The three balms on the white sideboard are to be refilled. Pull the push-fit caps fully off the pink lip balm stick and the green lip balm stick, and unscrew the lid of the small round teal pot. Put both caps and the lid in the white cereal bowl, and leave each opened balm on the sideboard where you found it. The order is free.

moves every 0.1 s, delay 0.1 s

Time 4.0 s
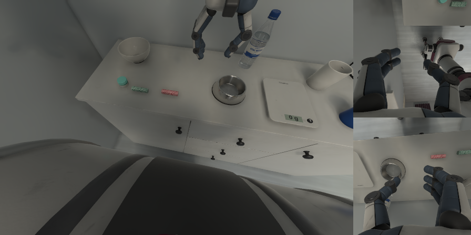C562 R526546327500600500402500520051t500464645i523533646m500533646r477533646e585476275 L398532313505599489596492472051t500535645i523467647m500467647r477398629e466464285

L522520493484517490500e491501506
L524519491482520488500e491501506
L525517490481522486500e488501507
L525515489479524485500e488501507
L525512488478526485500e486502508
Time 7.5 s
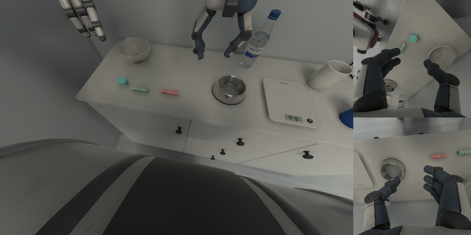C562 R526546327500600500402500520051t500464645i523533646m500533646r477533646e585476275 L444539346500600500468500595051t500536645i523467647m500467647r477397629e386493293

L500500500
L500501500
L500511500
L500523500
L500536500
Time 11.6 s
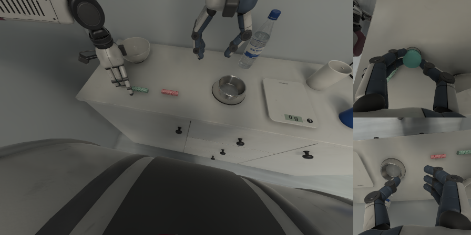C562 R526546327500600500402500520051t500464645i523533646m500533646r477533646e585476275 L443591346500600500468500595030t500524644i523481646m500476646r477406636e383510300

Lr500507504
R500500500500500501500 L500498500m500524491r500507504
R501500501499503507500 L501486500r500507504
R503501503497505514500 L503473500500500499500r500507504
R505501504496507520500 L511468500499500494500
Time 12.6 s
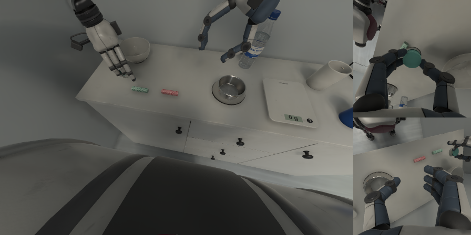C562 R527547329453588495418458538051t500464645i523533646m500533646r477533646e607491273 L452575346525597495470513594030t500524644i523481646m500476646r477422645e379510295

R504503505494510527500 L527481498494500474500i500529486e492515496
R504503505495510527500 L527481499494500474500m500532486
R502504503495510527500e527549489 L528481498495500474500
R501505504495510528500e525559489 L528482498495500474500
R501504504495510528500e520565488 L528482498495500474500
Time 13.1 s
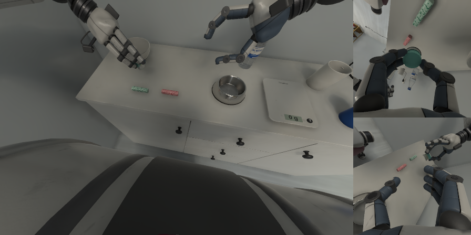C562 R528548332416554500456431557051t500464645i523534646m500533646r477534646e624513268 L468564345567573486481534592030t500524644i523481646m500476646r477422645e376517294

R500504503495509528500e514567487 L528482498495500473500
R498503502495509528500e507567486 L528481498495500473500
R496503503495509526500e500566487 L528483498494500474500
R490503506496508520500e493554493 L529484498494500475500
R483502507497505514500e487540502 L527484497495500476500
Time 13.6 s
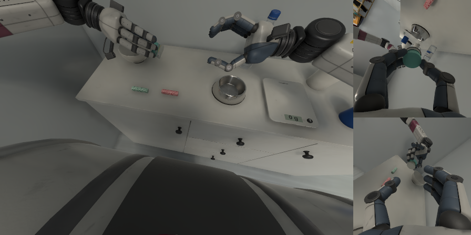C562 R527548334401508514504426568051t500464645i523534646m500534646r477534646e630547261 L484553344593532481502547588030t500524644i523481646m500476646r477422645e376527296

R474500507e483528511 L522487498496499479500
R469499507500501503500e481520517 L516491499497499485500
R469498506e483511518 L509495499498500492500
R474498504500500500500e486503515
R485499502e492500509 L500500499500500499500
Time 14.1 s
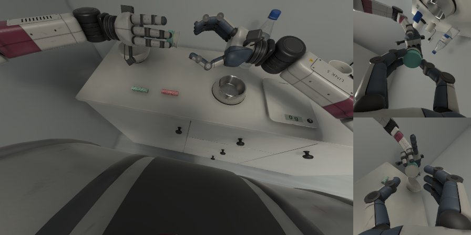C562 R514548338402495519517429569051t500464645i523534646m500534646r477534646e622561266 L494546343598501481516550585030t500524644i523481646m500476646r477422645e379536300

Re497500503
hold
hold
R491499502 L500499500
R483500504
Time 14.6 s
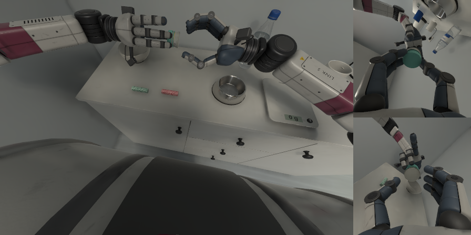C562 R510548339402496519516429569051t500464645i523534646m500534646r477534646e620561269 L494546343598500481517550585030t500524644i523481646m500476646r477422645e380536300

R481500504
R484499503
R491499501
R497500500
hold
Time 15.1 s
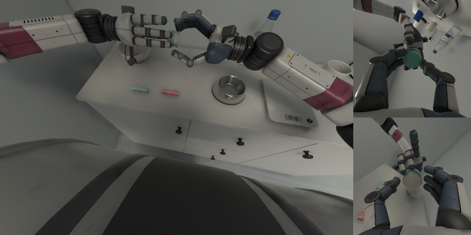C562 R502548340402496518516429569051t500464645i523534646m500534646r477534646e615561274 L494546343598500481517550585030t500524644i523481646m500476646r477422645e380536300

Rt500504500i500496500m500496500r500496500
Rt500505500
Ri500495500m500495500r500495500
Rt500505500i500495500m500495500r500495500
Rt500505500i500495500m500495500r500495500
Rt500505500i500495500m500495500r500495500
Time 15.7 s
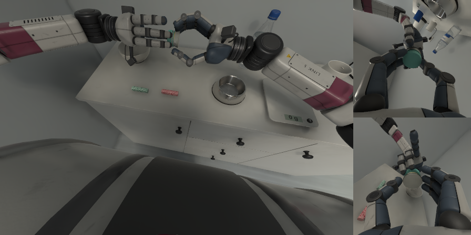C562 R502548340402496519516429569040t500469645i523528646m500528646r477528646e615561274 L494546343598500481517550585030t500524644i523481646m500476646r477422645e380536300

Rt500505500i500496500m500496500r500496500
Rt500505500i500496500m500500501r500496500
Rt500500501i500496500m500501500r500496500
Rt500499500i500496500r500495500
Ri500496500
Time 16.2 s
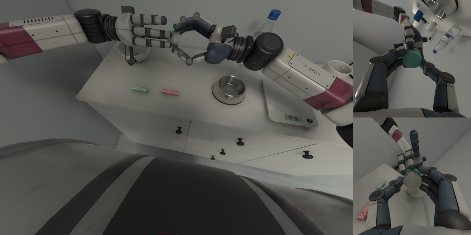C562 R502548340402496519516429569035t500473645i523522646m500526647r477522646e615561274 L494546343598500481517550585030t500524644i523481646m500476646r477422645e380536300

R499500500i500496500r500495500
Ri500496500r500495500
Ri500496500r500495500
Ri500496500r500494500
Ri500496500r500493499
Ri500496500r500493499
Ri500496500r500492499
Ri500496500
Ri500495500r500492499
Ri500495500r500491498
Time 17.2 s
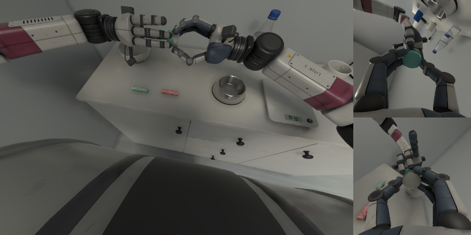C562 R503548340402496519517429569037t500472645i523510646m500526647r477519648e615561274 L494546343598500481516550585030t500523644i523481646m500476646r477422645e379536300

Ri500495500r500491498
Ri500495500r500490498
hold
Lt500465482m500533485
Rt500501500r500490498
Ri500498499
Rr500489498
hold
Rr500488497
Rr500488497
Rt500516495i500491496m500492498r500485494
Rt500531487i500484492m500484495r500478490
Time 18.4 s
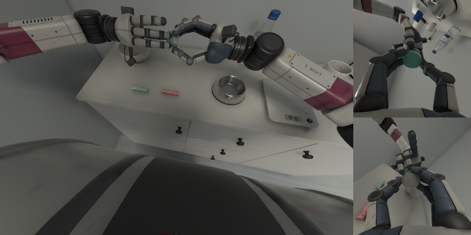C562 R503548341402496520517429568039t500470646i523506647m500526647r477516649e616560274 L494547343598500481516551585030t500523644i523481646m500476646r477422645e379536300

Rt500541479i500478488m500479493r500471486
Rt500538480i500481489r500470485
R498502499499498500500t500534482i500489494m500475491r500468484 Lt500466483i500531484
Rt500529485m500472490r500466483
Ri500499501
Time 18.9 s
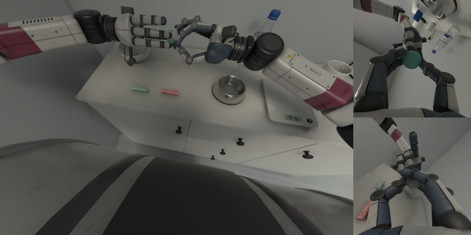C562 R503548340402495519517429568027t500482642i523485636m500527647r477517649e615561274 L494547343598500482516551585029t500522643i523480647m500475646r477422645e379536300

Rt500527486
Rt500525488i500501501m500477492r500470486
Rt500520492i500503502m500480494r500473488 Lt500467484i500533483
Rt500514495i500506503m500483495r500476490
Rt500509498i500508505m500486496r500479492
Rt500503500i500509505m500490497r500482493
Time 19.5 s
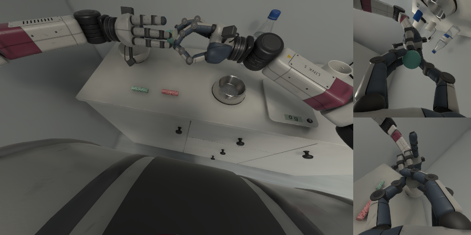C562 R503548340402495519517429568029t500480643i523488639m500527647r477517650e615561274 L494547343598500482516551585030t500523643i523480647m500475646r477422645e379536300

Rt500500501i500509505m500493499r500485495
Rt500501500i500509504m500494499r500486495
R498501499t500501499m500495499r500487495
Rt500501500i500509505m500496500r500487496
Ri500507504m500497500r500490497
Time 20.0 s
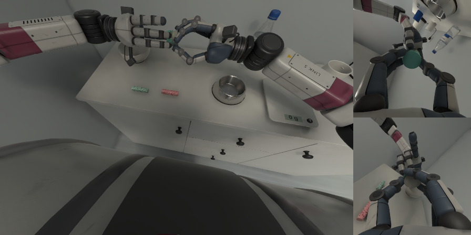C562 R503547340402495519517429569032t500475645i523492641m500525646r477517650e615561274 L494546343598500481516551585029t500523643i523480647m500476646r477422645e379536300

R500502499t500501500i500502501m500499500r500497499
R502502499t500500499i500501500m500501500r500501500
R505502499t500498500i500502500m500502500r500502500
R508501498t500497500i500503500m500503500r500504500
R510500498t500496500i500504500m500504500r500505500
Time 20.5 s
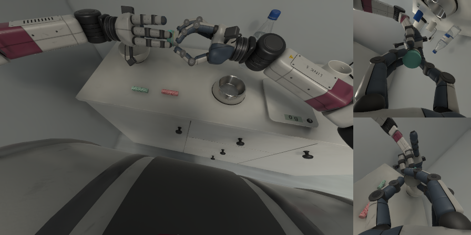C562 R504548340402495518516429569035t500474645i523494641m500527646r477518650e616561273 L494546343598500481517550585030t500523644i523481646m500476646r477422645e379536300

R511500498t500488500i500524504m500512500r500517498
R510500498t500488500i500530504m500512500r500516497
R508500498t500493500i500533504m500508500r500511497
R505500499t500499500i500522502m500501500 Lt500467485i500529485m500531486r500501500
Rt500501500m500496501 Lt500473489i500525488m500527489r500503501
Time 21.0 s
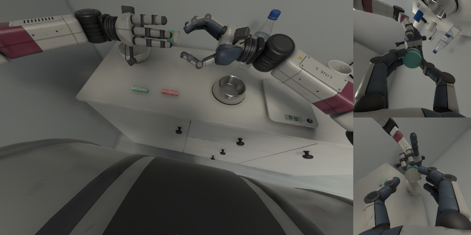C562 R509548339402496518516430569057t500463645i523525646m500538646r477534647e619561270 L494546343598500481517550585030t500524644i523481646m500476646r477422645e380536300

Rm500496500 Lt500476491i500522490m500525491r500502500
Ri500503500m500497500 Lt500475490m500524491r500501500
R499500500501500500500t500502500i500499500m500496500r500497500 L500500500499500500500t500474490r500499500
R497500501506500499500t500505499i500497500m500498500r500498500 L500500500494500501500
R496500502512500497500t500502500i500499500m500498500r500498500 L500501500488500502500
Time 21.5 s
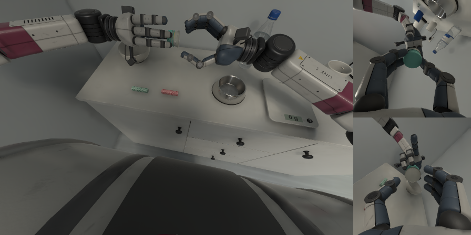C562 R509548339402495518516428568051t500465645i523533646m500533647r477534646e619561270 L494546343598500481517552584030t500525645i523482646m500477646r477423646e380536300

R495500502516500496500t500506499i500497500m500497500r500497500 L501501501485500503500
R494500501517500496500t500500501i500501500m500499500r500499500 L501501501483500504500
R494500501516500497500t500499500 L500501501484500503500
R495499501513500497500 L499500500487500503500
R497500501507500498500 L500500500493500502500
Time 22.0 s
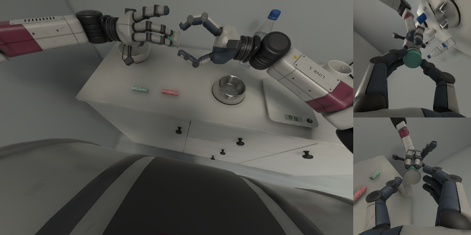C562 R506548340402497517511411545047t500467645i523532646m500532647r477532646e616563271 L495547343598500481513574566030t500525645i523482646m500477646r477423646e380534301

hold
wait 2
Lt500476491i500519492m500521493
Lt500482494i500514494m500516495
Lt500487497i500511496m500513497
L500500500499500500500t500489498i500509497m500510497
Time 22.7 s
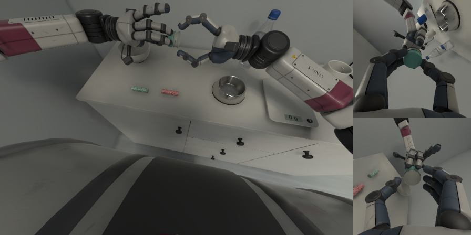C562 R506548340401497517510410542048t500466645i523532646m500532647r477532646e616563272 L495547343598500481512576564031t500525645i523482646m500477646r477423646e380534301

Lt500492498i500506498m500507498r500503501
Lt500495499i500501500m500504499r500501500
Lt500495499m500503499r500496498
Lt500492498i500503499m500505499r500490495
Lt500484494i500510496m500512496r500490495
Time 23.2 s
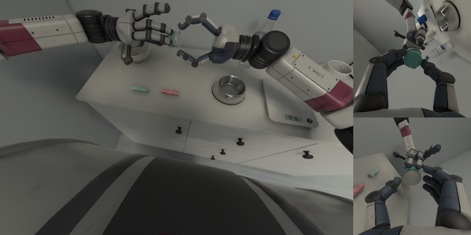C562 R506548340401497517510410542048t500466645i523532646m500532647r477532646e616563272 L495547343598500481512577563033t500527646i523480646m500476646r477422645e380534301

Lt500474489i500518493m500520493r500494497
Lt500471487i500521491m500523491r500501500
Lm500524491r500504502
Lr500505503
Lr500504502
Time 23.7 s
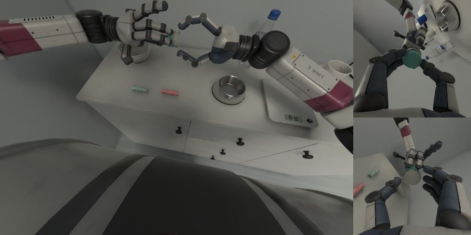C562 R506548340401497517510410542048t500466645i523532646m500532647r477532646e616563272 L495547343598500481512577563030t500524644i523481646m500476646r477418643e380534301

hold
hold
R494499500t500502500i500499500m500499500r500499500
R488499501t500509498i500495499m500495499r500495499
R490499501t500505500i500495500m500495500r500495500 Lr500501501
Rt500504500m500495500
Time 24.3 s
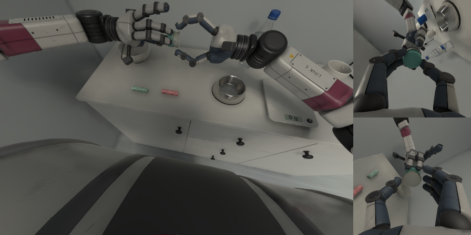C562 R503548340401497517510410542045t500468644i523531646m500531646r477531646e615563273 L495547343598500481512577563030t500524644i523481646m500476646r477421644e380534301

Rt500503501i500496501m500496501r500496501
Rt500504500i500496500m500496500r500496500
Rt500504500i500495500m500495500r500495500
Rt500499500i500495500m500499500r500495500
Ri500495500r500495500
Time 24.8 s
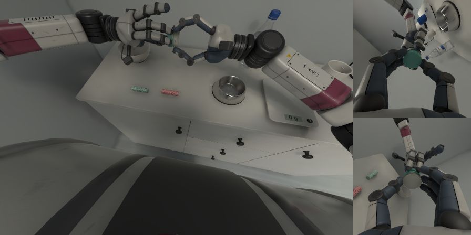C562 R503548340401497517510410542035t500473645i523525647m500525647r477525647e614563274 L495547343598500481512577563030t500524644i523481646m500476646r477422645e380534301

Ri500495500r500495500
Ri500495500r500495500
Ri500495500r500495500
Ri500495500r500495500
Ri500495500r500495500
